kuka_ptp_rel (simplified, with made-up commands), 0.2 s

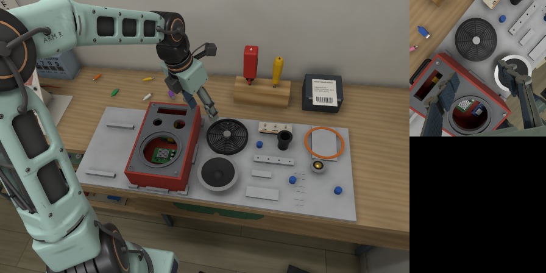R joints -31 23 -45 110 9 48 17, 482 -102 204, 6 -17 -98, -57 -81 11, 76. Torso joints 396. Base. Camera -47 -259 862, 55 17 -82, 17 -98 -9

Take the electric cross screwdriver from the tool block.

PTP_REL {A1 1.63, A2 5.63, A3 -0.76, A4 -8.05, A5 1.79, A6 1.95, A7 5.77}
